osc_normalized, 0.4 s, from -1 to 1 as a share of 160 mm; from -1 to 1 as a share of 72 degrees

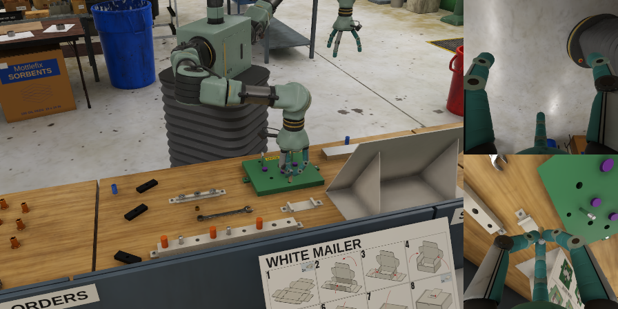R 517 -361 109, 0 0 -100, 24 97 0, 6, tips 0 -10 146, 10 5 146, -10 5 146. L 375 476 235, 0 0 -100, 0 -100 0, 142, tips 0 82 147, 71 -41 147, -71 -41 147. Base. Camera 916 -1309 788, -46 72 -52, 85 52 -3

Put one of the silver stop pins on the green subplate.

[-0.079, 0.562, 0.066, 0.000, 0.000, 0.000, 0.89, 0.000, 0.000, 0.000, 0.000, 0.000, 0.000, 0.000, 0.000, 0.000, 0.000, 0.002, -0.001, 0.000, 0.000, 0.000, -1.00, 0.000, 0.000, 0.000, 0.000, 0.000, 0.000, 0.000, 0.000, 0.000, 0.000, 0.000, 0.000]
